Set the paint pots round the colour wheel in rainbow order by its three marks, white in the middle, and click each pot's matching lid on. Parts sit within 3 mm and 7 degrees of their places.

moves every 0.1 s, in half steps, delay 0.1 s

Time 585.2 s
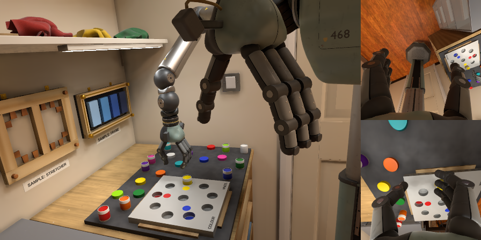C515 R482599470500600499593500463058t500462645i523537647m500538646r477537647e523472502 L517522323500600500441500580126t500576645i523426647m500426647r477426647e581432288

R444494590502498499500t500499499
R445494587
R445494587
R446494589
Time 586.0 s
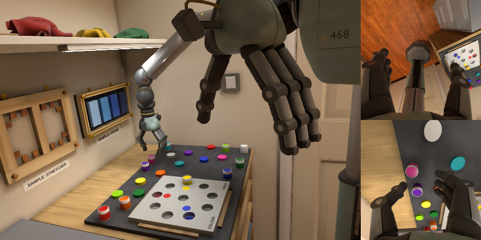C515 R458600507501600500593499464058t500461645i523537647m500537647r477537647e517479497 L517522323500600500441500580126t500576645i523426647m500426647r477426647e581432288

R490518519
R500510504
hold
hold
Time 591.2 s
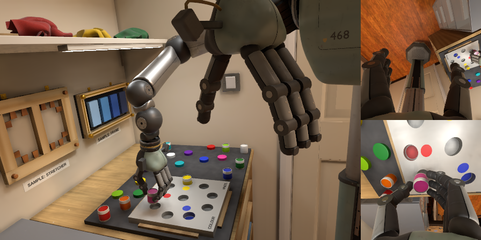C515 R468603419488599504590513459029t500476645i523520646m500524647r477520646e500498478 L517522323500600500441500580126t500576645i523426647m500426647r477426647e581432288

R507516496504500516500t500503499
R510508497501500506500t500502499i500501500m500495499r500501500
R512504498498500496500t500501499
R504506500495500487500t500501500m500496499
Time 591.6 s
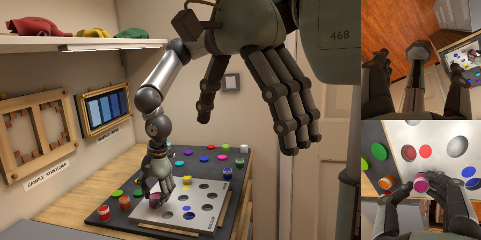C515 R470606419483598506590517459030t500476645i523519646m500524647r477519646e500500477 L517522323500600500440500580126t500576645i523426647m500426647r477426647e581432288

R495508503493500479500
R492510502493500479500t500502500m500496499
R494512501493500483500t500503499
R498508501494500489500
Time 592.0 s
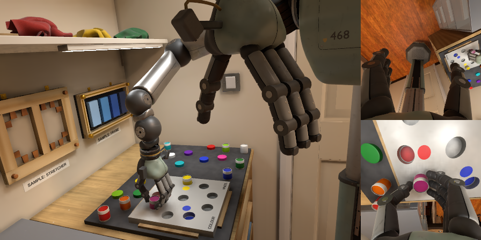C515 R468609419498600501591502459030t500475645i523520646m500523647r477520646e500501476 L516522323500600500441500580126t500576645i523426647m500426647r477426647e581432288

hold
R504498500
hold
hold
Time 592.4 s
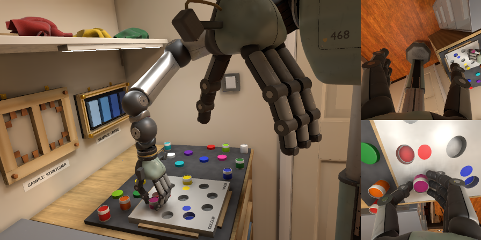C515 R468610419500600500591500459030t500476645i523520646m500523647r477520646e500501476 L517522323500600500441500580126t500576645i523426647m500426647r477426647e581432288

Rt500501500m500499500
Rt500499500m500501500
R503496501i500501500r500501500
Rt500499500i500502500m500501500r500502500
Rt500499500i500502500m500501500r500502500
Rt500497500i500504500m500503500r500504500
R504492498t500493500i500508500m500506500r500508500
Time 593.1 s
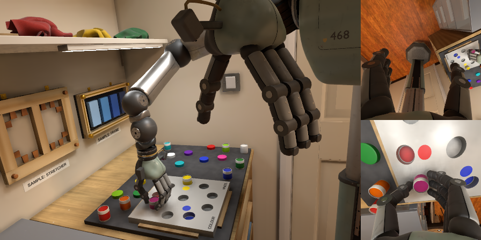C515 R468609419500600500591500459034t500474645i523522646m500525647r477522646e500501476 L517522323500600500441500580126t500576645i523426647m500426647r477426647e581432288

R502484499t500490500i500511500m500509499r500511500
R497472499t500488500i500513500m500510499r500513500
R490462499t500492500
R464458497
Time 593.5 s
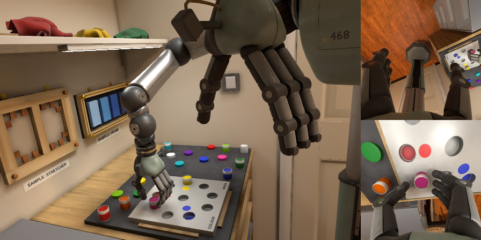C515 R467604419500600499591500459054t500463645i523535646m500536646r477535646e500499477 L517522323500600500441500580126t500576645i523426647m500426647r477426647e581432288

R437460493502498499500m500502500
R419474489502496499500
R409490488500496500500
R407502489500496500500
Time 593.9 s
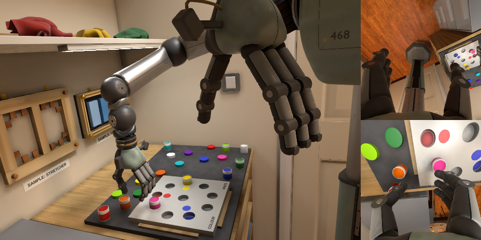C515 R450599417501600500592499461058t500461645i523537646m500537646r477537646e495500468 L517522323500600500441500580126t500576645i523426647m500426647r477426647e581432288

R407506489501496502500
R422508490501496502500
R437510493
R459510495
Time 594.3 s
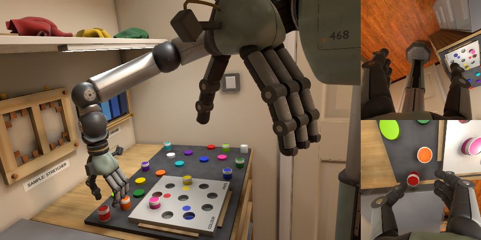C515 R432601415501600500593499463058t500461645i523537646m500537646r477537646e489503452 L516522323500600500441500580126t500576645i523426647m500426647r477426647e581432288

R478510498
hold
hold
R503498501499500503500
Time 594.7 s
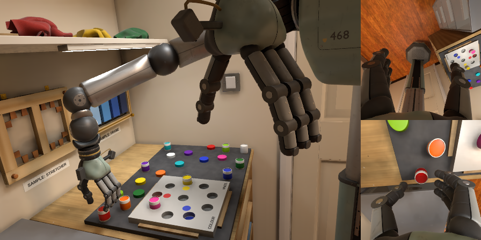C515 R428603415501600500593500463058t500461645i523537646m500537646r477537646e488504448 L517522323500600500441500580126t500576645i523426647m500426647r477426647e581432288

hold
hold
hold
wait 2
R507496501
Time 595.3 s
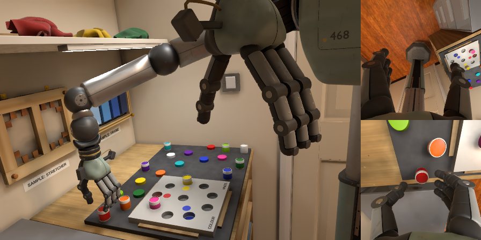C515 R428603415500600500593500463058t500461645i523537646m500537646r477537646e488504449 L517522323500600500441500580126t500576645i523426647m500426647r477426647e581432288

hold
hold
hold
R507512501t500502500i500499500m500498500r500499500
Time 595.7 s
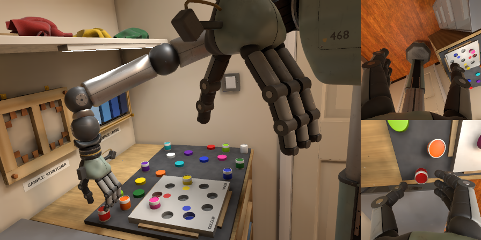C515 R429603415500600500593500463058t500461645i523537646m500537646r477537646e488504449 L517522323500600500441500580126t500576645i523426647m500426647r477426647e581432288

R508524502t500505500i500495500m500495500r500495500
R508528502t500509500i500492500m500492500r500492500
R505524502t500511500i500489500m500490500r500489500
R505518502t500512500i500489500m500489500r500489500
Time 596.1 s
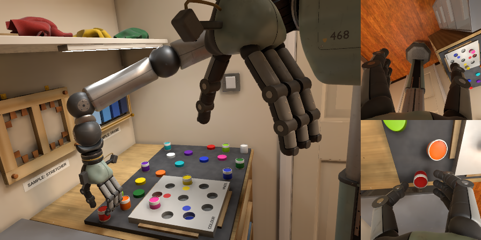C515 R429608416500600500593500463047t500467645i523532646m500532646r477532646e489506448 L517522323500600500441500580126t500576645i523426647m500426647r477426647e581432288

R504510498t500504499i500499500m500498500r500499500
R504504498t500501500i500500501m500500501r500500501
R504500500t500502500i500498500m500498500r500498500
Rt500502500i500499500m500499500r500499500
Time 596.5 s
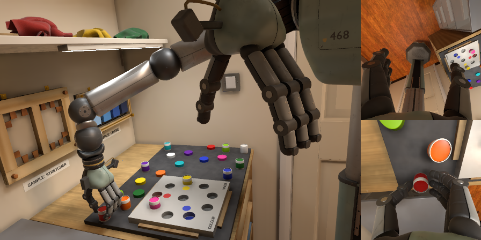C515 R429611416500600500593500463036t500473645i523527647m500527647r477527647e489507447 L517522323500600500441500580126t500576645i523426647m500426647r477426647e581432288

Rt500507498i500497499m500496499r500497499
R504498500t500502500i500497500m500497500r500497500
R504496500t500503500i500499500m500498500r500499500
R504492500t500506498i500497499m500495499r500497499
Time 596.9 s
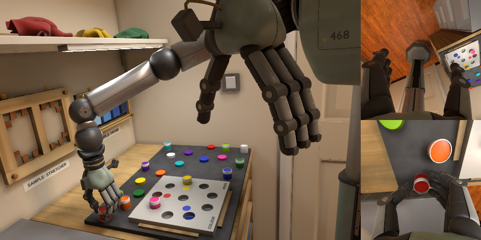C515 R429611416500600500593500463031t500476645i523523646m500524647r477523646e489507447 L517522323500600500441500580126t500576645i523426647m500426647r477426647e581432288

R504484500t500512496i500495499m500493498r500495499
R505466502t500510497i500496499r500496499
R512450505i500497500m500492498r500497500
R536442517t500506499m500492498
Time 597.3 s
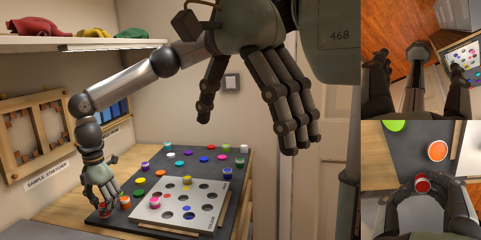C515 R430605416500600500593500463028t500480644i523519645m500526647r477519645e489504451 L516522323500600500441500580126t500576645i523426647m500426647r477426647e581432288

R564444529t500504499
R585460543502502499500t500502499i500501500m500493498r500501500
R595478549t500501500m500494499e534466584
R599492549499502498500t500500501i500502500r500502500e538466577
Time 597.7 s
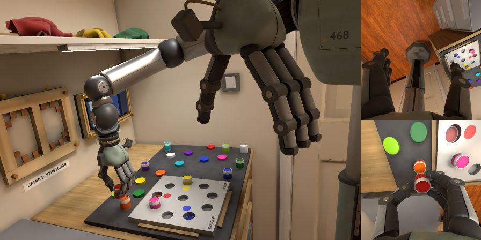C515 R447596425499600501593501463029t500479644i523519646m500526647r477519646e496497472 L517522323500600500441500580126t500576645i523426647m500426647r477426647e581432288

R597498545m500495499
R591506542499502498500t500501500i500502501m500495499r500502501
R576512536m500496499
R553516526
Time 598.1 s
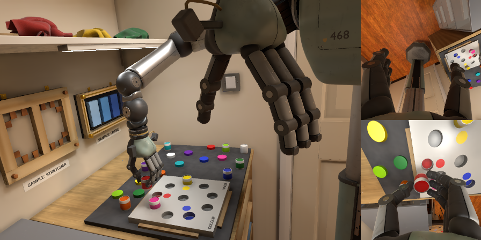C515 R466598434500600500592500461030t500477645i523521646m500525647r477521646e505491486 L517522323500600500441500580126t500576645i523426647m500426647r477426647e581432288

R527516512t500501499i500501500m500497499r500501500
R511510503
hold
Rt500503499m500496499
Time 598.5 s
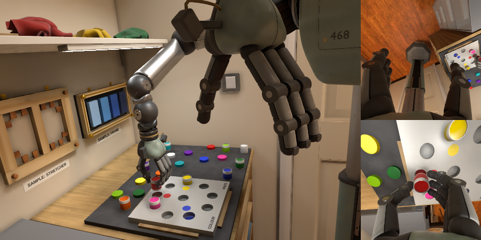C515 R469600436500600500592500461030t500476645i523522646m500524647r477522646e506490487 L516522323500600500441500580126t500576645i523426647m500426647r477426647e581432288

Rt500505499i500499500m500495499r500499500
Rt500506499i500498500r500498500
hold
Rm500494499
Rt500503499m500495499
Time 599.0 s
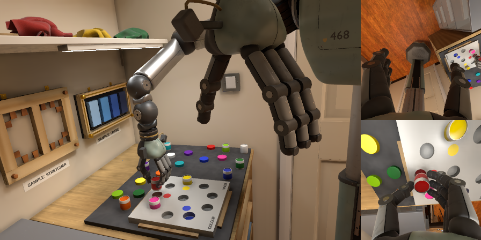C515 R469600436500600500592500461029t500478645i523521646m500525647r477521646e506490487 L517522323500600500441500580126t500576645i523426647m500426647r477426647e581432288

R500498500t500502499
Rt500501500i500501500m500496499r500501500
Rt500501500
Rt500501500
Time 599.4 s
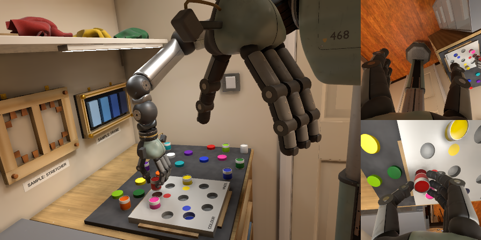C515 R468600436500600500592500461030t500477645i523521646m500525647r477521646e506490487 L517522323500600500441500580126t500576645i523426647m500426647r477426647e581432288

Ri500501500r500501500
hold
R502506499502500508500t500501499
R504520498507500521500
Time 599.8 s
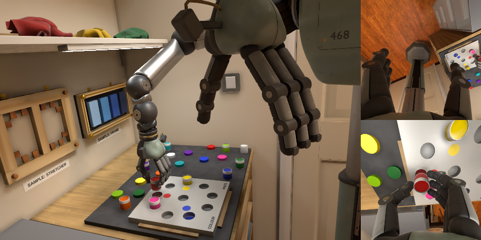C515 R468601436499600500592501461030t500477645i523522646m500525647r477522646e506490487 L517522323500600500441500580126t500576645i523426647m500426647r477426647e581432288

R505526497507500526500
R508520498504502520500t500503499
R510510497504502511500t500505499i500499500m500495499r500499500
R511506496501500502500i500498500r500498500
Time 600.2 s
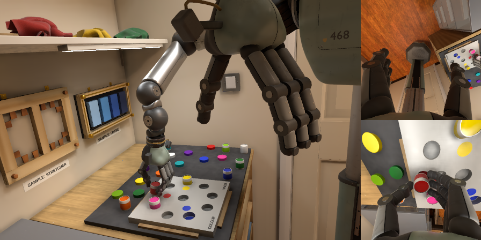C515 R469606436484599505591517461030t500476645i523522646m500525647r477522646e507492487 L517522323500600500441500580126t500576645i523426647m500426647r477426647e581432288

R505504497496498493500t500505499
R498506501494500485500t500504499i500499500r500499500
R493510504494500481500t500502500m500495499
R493514504494500481500t500501500i500501500m500496499r500501500
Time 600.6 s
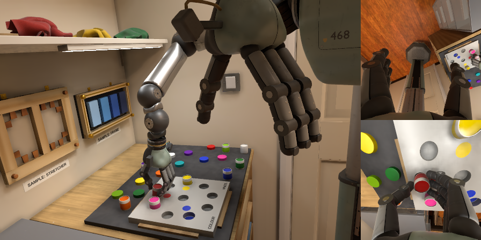C515 R469608435491600502592509461029t500478645i523520646m500525647r477520646e506493486 L517522323500600500441500580126t500576645i523426647m500426647r477426647e581432288

R496510502497500486500
R500504500499500494500i500502500r500502500
R504500500
Rt500501500m500497500
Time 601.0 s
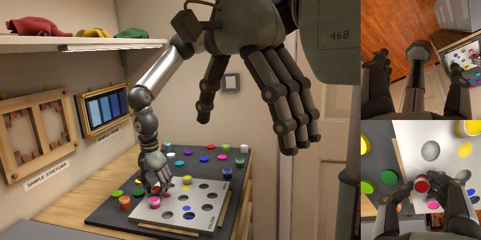C515 R468610436500600500592500461030t500477645i523521646m500525647r477521646e505495484 L517522323500600500441500580126t500576645i523426647m500426647r477426647e581432288

hold
Rt500501500m500499500
R503498501t500501500m500500499
Rt500499500m500501500
R504496498i500501500m500501500r500501500
Rt500498500i500502500m500501500r500502500
